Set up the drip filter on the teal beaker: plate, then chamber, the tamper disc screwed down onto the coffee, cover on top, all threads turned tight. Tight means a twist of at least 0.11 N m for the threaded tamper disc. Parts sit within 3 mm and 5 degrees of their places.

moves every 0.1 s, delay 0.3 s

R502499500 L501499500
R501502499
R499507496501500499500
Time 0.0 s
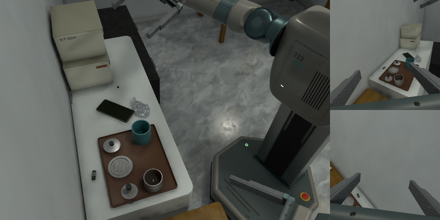C549 R474601428433531433426467558128e513630541 L528642310423531556559499581128e636684280

R496517492501500497500
R494526487502500496500e509480509
R493532483502500495496e522452518
R493535482502500495500e529430519
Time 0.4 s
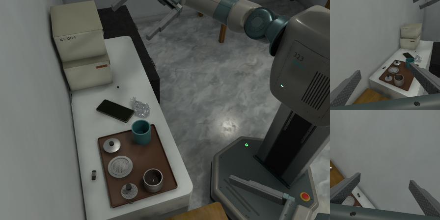C549 R473604426433533433425467558128e513629542 L528642310423531556559499581128e636684280

R495536482502500495500e522430508
R496537481502499494500e510440495
R496540480503499494500e500447485
R497543479503499493500e492454478
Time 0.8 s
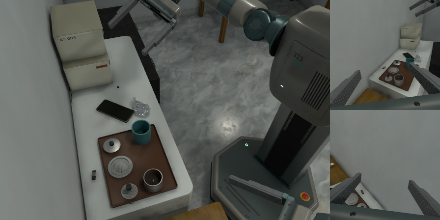C549 R470616420435538434424471558124e521610547 L528642311423531556559499581128e636684280

R498546478503499493496e485462472
R497546477502499493500e478473468
R496547477503499493500e473482465
R495549476503499492500e470486461
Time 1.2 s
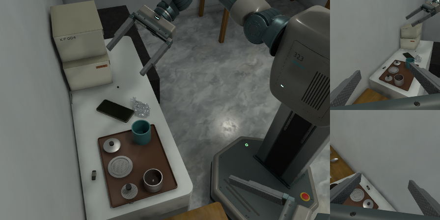C549 R468632413439546435421475556120e520593540 L528642310423531556559499581128e636684280

R495552474503499492496e468491457
R494554473503500492500e465497454
R493556472503500492500e464504451
R492557471503500491500e465508450
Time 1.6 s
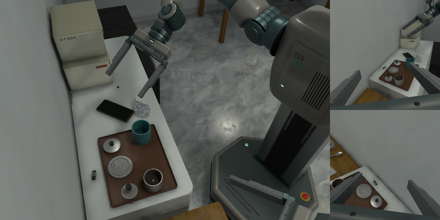C549 R466650404444554437419481555116e510587527 L528642310423531556559499581128e636684280

R492558471503499491496e467512449
R492558471503499491500e469515449
R493558471503499491500e471518448
R493558471503500491500e474520448
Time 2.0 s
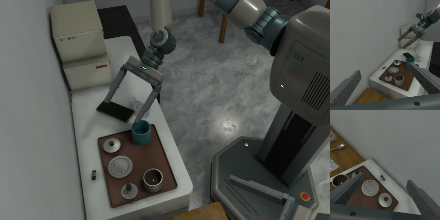C549 R463669395450562439417486555112e500588514 L528642310423531556559499581128e636684280

R493557471503500491497
R493553473503500492500
R493547476503500493500
R495536482502499495500e489514463
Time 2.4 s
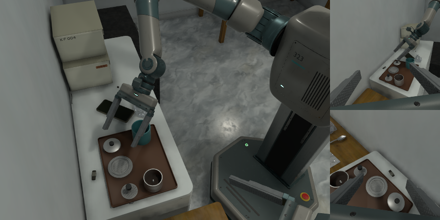C549 R459693383459570442416495554109e488595491 L528642310423531556559499581128e636684280

R497524488501499496500e494505470
R499512494e497500480
Re499500489
hold
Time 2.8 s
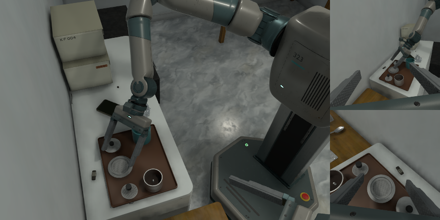C549 R457707376465575444415499553109e483600478 L528642310423531556559499581128e636684280

hold
hold
R501499500
hold
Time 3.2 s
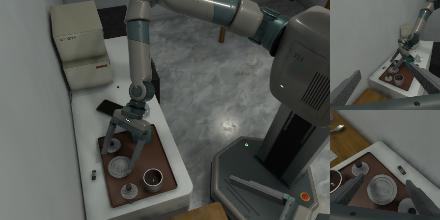C549 R457709375465575444415500553109e483600476 L528642310423531556559499581128e636684280

hold
R502498500
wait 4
R501503500e499505497 L501503501e499504501
R501510500e499513497 L501511501e499512501
R500519500e499521497 L501519500e499520501
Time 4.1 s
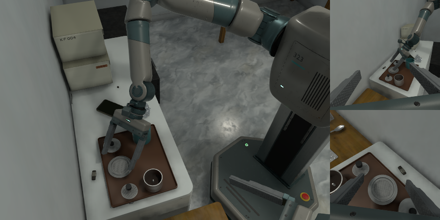C549 R457709375465575444415500553109e483600476 L528642310423531556559499581128e636684280

R500522501e500524498 L501522500e499523500
R500518500e500520498 L501518500e499520500
R501510500 L501510501e499512500
hold
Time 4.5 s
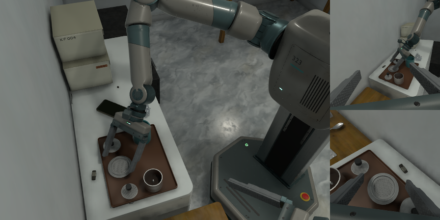C549 R457715375465575444415500553109e483606476 L528648310423531556559499581128e636690280

hold
R501499501
hold
hold
R501501501
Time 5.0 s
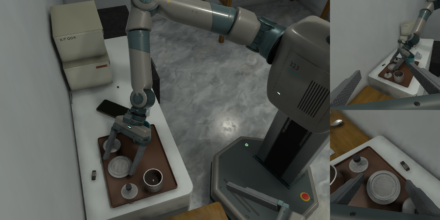C549 R457717375465575444415500553109e483609476 L528651310423531556559499581128e636693280

R502502500e499501493
R502505500e499500489
R502506500e499499487
R501506501e500497487
R501505501
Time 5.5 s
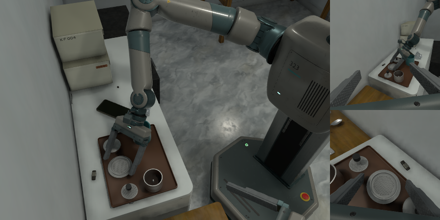C549 R457718375465575444415500553109e483609475 L528651310423531556559499581128e636693280

hold
hold
hold
R501499500500500500471
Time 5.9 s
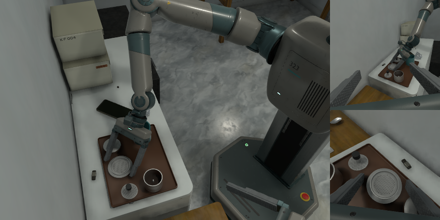C549 R457720375465575444415500553109e483608472 L528651310423531556559499581128e636693280

hold
hold
hold
hold
hold
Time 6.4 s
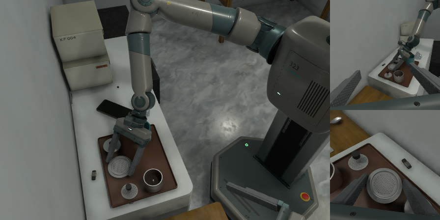C549 R457721375465575444415500553091e483608472 L528651310423531556559499581128e636693280

R501494502
R502487503500499500500e502493504
R504474506500498500500e505486513
R506463508500497500500e509478520
R509455514500496500500e513473527
R512454519500495500500e516469528
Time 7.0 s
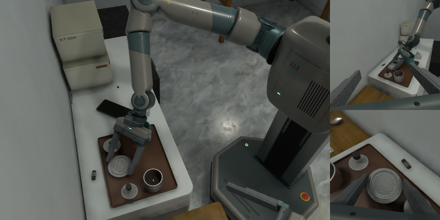C549 R458719375466575444415500553091e483607473 L528651310423531556559499581128e636693280

R517463527500494500500e518470532
R521474536500494500500
R525487545501494500500
R527495550501495500500
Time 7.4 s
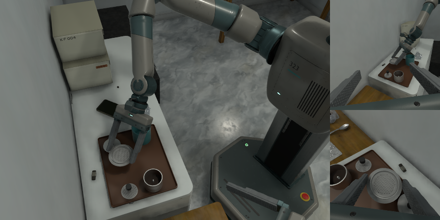C549 R461703381469575442412500548091e489595487 L528651310423531556559499581128e636693280

R527500549501495500500e519504551
R524501543500496499500 L501499500
R519500532500497499500
R513500521
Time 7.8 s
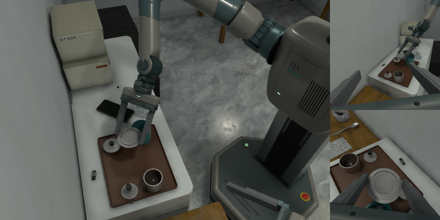C549 R468698395472575440409499542091e495593500 L528651310423531556559499581128e636693280

R507500511501499500500
hold
hold
hold
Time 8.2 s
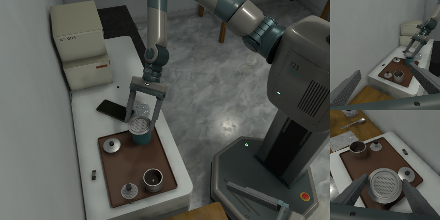C549 R476698408475575439408500538091e502595515 L528651310423531556559499581128e636693280

hold
hold
R501502500
R500506500
R500510501
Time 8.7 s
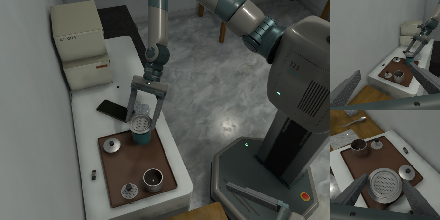C549 R476698408475575439407500538091e502594515 L528651310423531556559499581128e636693280

R500511501
R501509501e495517503
R501506500e496514503
Re498509502
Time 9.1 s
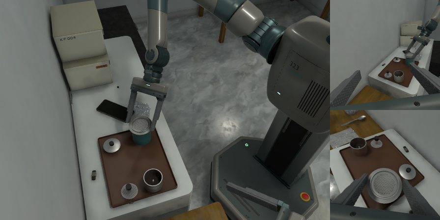C549 R476702408475576439407500538091e500598516 L528651310423531556559499581128e636693280

hold
hold
hold
R501500500500500500521
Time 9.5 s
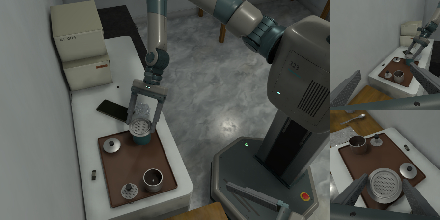C549 R476703408475575439407500538091e500602517 L528651310423531556559499581128e636693280

hold
hold
hold
R501498501
R502495504498501501500
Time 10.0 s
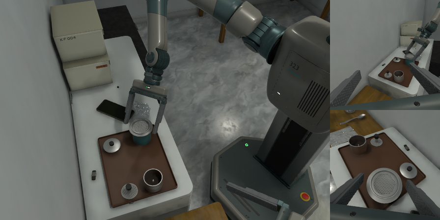C549 R476704408475575439407500538112e500602517 L528651310423531556559499581128e636693280

R504491508497502502500
R506487512495503503500
R506485515494503503500
R507485517493504503500
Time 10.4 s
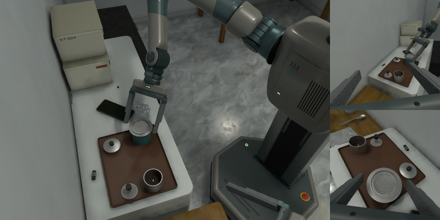C549 R476702409474574438408500539112e501604521 L528651310423531556559499581128e636693280

R506485516493504503500e525536540
R506487514493503503500e525536537
R506490510494502503500e520530527
R506492508495502503500
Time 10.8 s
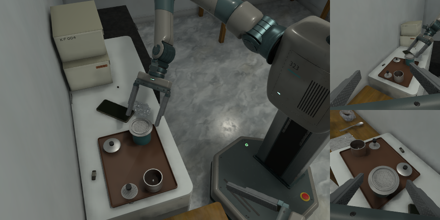C549 R478697415468568434410499543112e510614535 L528651310423531556559499581128e636693280

R507492507495502503500
R506492508495503503500
R506492506495502502500
R507492494496500502500e503518505
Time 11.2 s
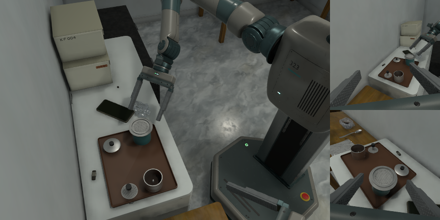C549 R480694418464562430411499546112e516621543 L528651310423531556559499581128e636693280

R508493479497498502500e494544499
R508495467499497501500e487576493
R509497462501495499500e485596482
R513497457502493499500e481600467
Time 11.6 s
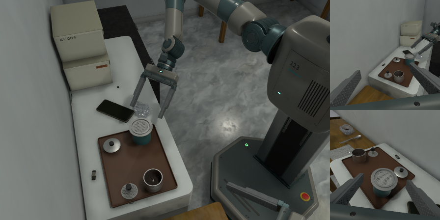C549 R482692416462557427411499546112e518626545 L528651310423531556559499581128e636693280

R517498451503492499500e475594449
R518498444503492499494
R517502439504491499500
R513509438504491499492
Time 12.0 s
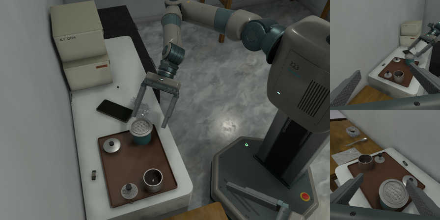C549 R485691404466558426409500541112e514651540 L528651311423531556559499581128e636693280

R508516439504491499500
R503522441504491499493
R500523445503491499500
R500522451503492499500
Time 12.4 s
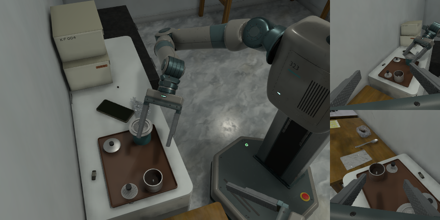C549 R490694379477563426404499529097e501681509 L528651310423531556559499581128e636693280

R500517464502495499500
R500511477501497500500
R499504490
R500501497500500500497
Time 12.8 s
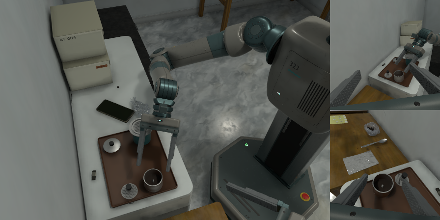C549 R490702361486566426402500519090e498689489 L528651310423531556559499581128e636693280

R500500500500500500500
hold
hold
hold
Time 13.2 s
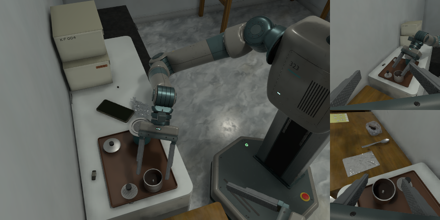C549 R489704358486566427402500518087e498690486 L528651310423531556559499581128e636693280

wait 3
R501498501
hold
hold
R500499501
hold
hold
R501504501
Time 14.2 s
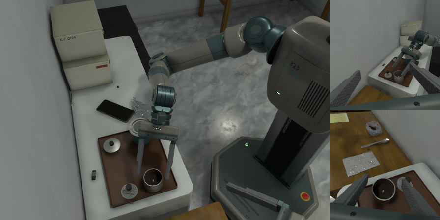C549 R489704358486566427402500518087e498690487 L528651310423531556559499581128e636693280

R501510501
R501520500
R500526500
R500526500e508509505
R501521500e506507504
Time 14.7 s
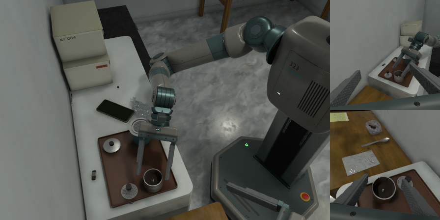C549 R489707358486566427402500518087e499692488 L528651310423531556559499581128e636693280

R501514501
R501509501
hold
hold
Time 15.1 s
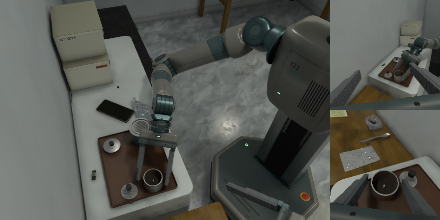C549 R489716358487566427402500518087e501695489 L528651310423531556559499581128e636693280

hold
R501499500500500500468
hold
hold
hold
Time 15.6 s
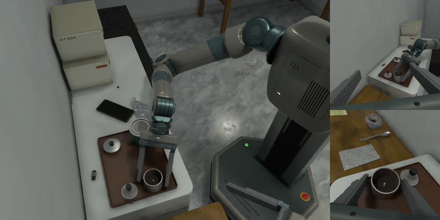C549 R489717358486566427402500518087e502695489 L528651310423531556559499581128e636693280

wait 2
R500493502
R500486504500501500500
R498473507500503500500
R497463510500505500500
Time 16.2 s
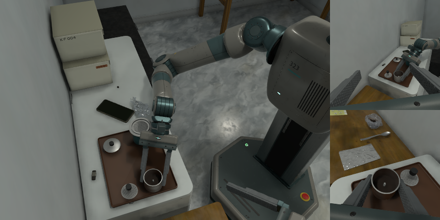C549 R489717358486567427402500518065e502695489 L528651310423531556559499581128e636693280

R496455516500506500500
R494454523500506500500
R492462533500506500500
R489473542500507500500
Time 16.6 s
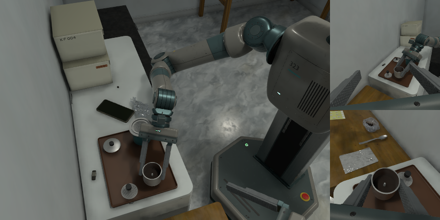C549 R488707361483566427402500522065e500692490 L528651310423531556559499581128e636693280

R487484551500507500500
R485492558500507500500e513469562
R485496561500506500500
R485497561500506500500
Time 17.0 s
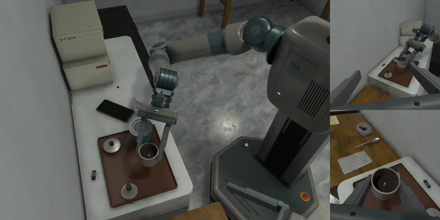C549 R485695373477567429405500530065e497684497 L528651310423531556559499581128e636693280

R486497556500506500500
R488497548500506500500
R491498536
R495498524500503500500
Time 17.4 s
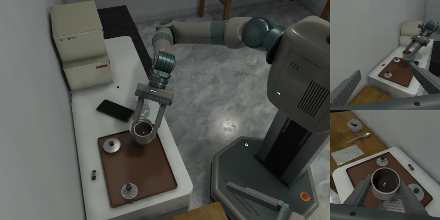C549 R478693398471566431408500539065e506667527 L528651310423531556559499581128e636693280

R497498512
hold
R501499501
hold
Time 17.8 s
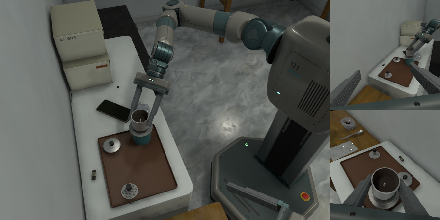C549 R476693407468566432410500543065e511656536 L528651310423531556559499581128e636693280

hold
hold
hold
hold
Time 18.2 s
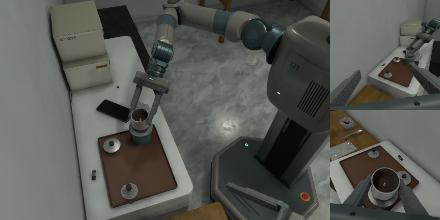C549 R476693408468566432410500543065e511654537 L528651310423531556559499581128e636693280

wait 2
R501502499
R501505499
R501509500
R501511500
R501509501
R501506500
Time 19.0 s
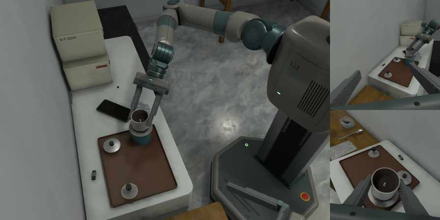C549 R476695408468566432410500543065e511655537 L528651310423531556559499581128e636693280

hold
R501500500
hold
hold
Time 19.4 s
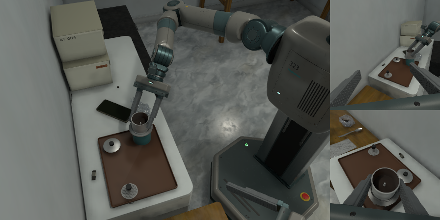C549 R476697408468566432410500543065e512656537 L528651310423531556559499581128e636693280

R501499500500500500523
hold
R501499500
hold
R500498500501499501500
R500494498502498500500
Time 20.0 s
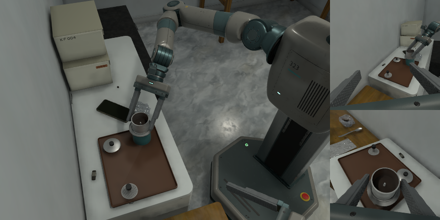C549 R476698408468566432410500543088e512657537 L528651310423531556559499581128e636693280

R498489493505496500500
R496482488509494499500
R495480481512491499496
R496482475515489499500
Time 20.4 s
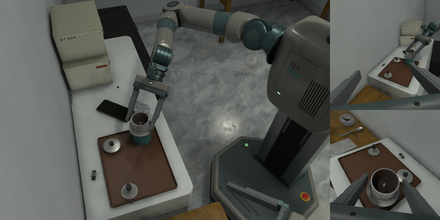C549 R475696407470568433409499541088e510658535 L528651310423531556559499581128e636693280

R497490469516487499493
R498500464517487499500
R498508461517487498493
R499513459517487499500
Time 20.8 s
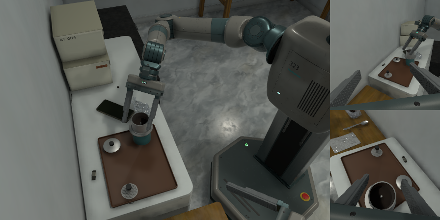C549 R473691400477577441405495531077e502664523 L528651310423531556559499581128e636693280

R499514459517487499492
R499515459517487499500
R498515460517488499493
R498515460517488499500
